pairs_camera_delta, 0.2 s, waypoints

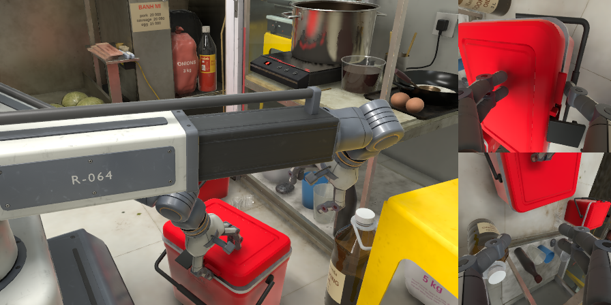R 172 84 833, -28 52 80, -57 -77 30, 64, tips 0 -41 146, 12 40 147, -12 40 147. L -17 240 888, 31 63 71, -61 70 -36, 72, tips 0 45 145, 12 -44 146, -12 -44 146. Camera 864, 0 -89 -46

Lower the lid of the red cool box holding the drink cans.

R: position x=-10 y=+17 z=+48 rotation rx=+3.0 ry=-1.4 rz=+0.5 grip=-1 thumb thumb_x=+0 thumb_y=+1 thumb_z=+0 index index_x=+0 index_y=+0 index_z=+0 middle middle_x=+0 middle_y=+0 middle_z=+0 | L: position x=-8 y=+6 z=-6 rotation rx=-0.1 ry=+0.0 rz=+0.1 grip=-1 thumb thumb_x=+0 thumb_y=-1 thumb_z=+0 index index_x=+0 index_y=+0 index_z=+0 middle middle_x=+0 middle_y=+0 middle_z=+0
